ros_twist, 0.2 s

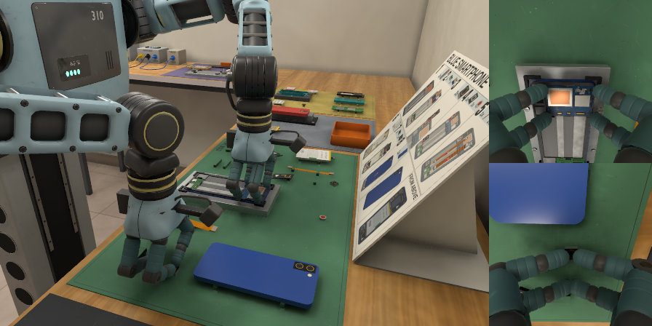R 389 -223 -4, 0 0 -100, 3 -100 0, 3, tips 19 -9 109, 19 10 109, -19 6 107, -19 -6 107. L 456 -4 17, 1 1 -100, 1 -100 -1, 45, tips 19 30 114, 19 -31 115, -19 -29 114, -19 30 114. Base. Camera 619 -554 349, -28 86 -42, 95 32 2

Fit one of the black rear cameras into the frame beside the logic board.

right_twist: {linear: {x: 0.000, y: 0.000, z: 0.000}, angular: {x: 0.00, y: 0.00, z: 0.00}}
right_gripper: {position: 0.000}
right_thumb: {thumb_x: 0.000, thumb_y: 0.000, thumb_z: 0.000}
right_index: {index_x: 0.000, index_y: 0.000, index_z: 0.000}
right_middle: {middle_x: 0.000, middle_y: 0.000, middle_z: 0.000}
right_ring: {ring_x: 0.000, ring_y: 0.000, ring_z: 0.000}
left_twist: {linear: {x: 0.003, y: 0.000, z: 0.021}, angular: {x: 0.00, y: 0.00, z: 0.00}}
left_gripper: {position: 0.046}
left_thumb: {thumb_x: 0.000, thumb_y: 0.000, thumb_z: 0.000}
left_index: {index_x: 0.000, index_y: 0.000, index_z: 0.000}
left_middle: {middle_x: 0.000, middle_y: -0.007, middle_z: 0.002}
left_ring: {ring_x: 0.000, ring_y: 0.000, ring_z: 0.000}
cmd_vel: {linear: {x: 0.000, y: 0.000}, angular: {z: 0.00}}
